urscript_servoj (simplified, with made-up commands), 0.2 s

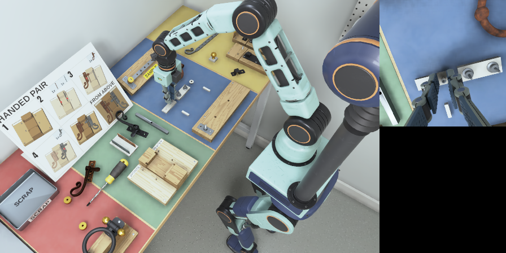R joints -3 35 9 98 -7 48 8, 536 85 38, -1 0 -100, 12 -99 0, 17. Torso joints 363. Base. Camera -68 633 1045, 37 -41 -83, -74 -67 -1
servoj([-0.0514, 0.6174, 0.1535, 1.7047, -0.1179, 0.8369, 0.1403])
rq_move(223)
set_torso([0.363])
set_base([0.000, 0.000, 0.0000])

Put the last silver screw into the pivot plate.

servoj([-0.0528, 0.6252, 0.1518, 1.7079, -0.1192, 0.8255, 0.1419])
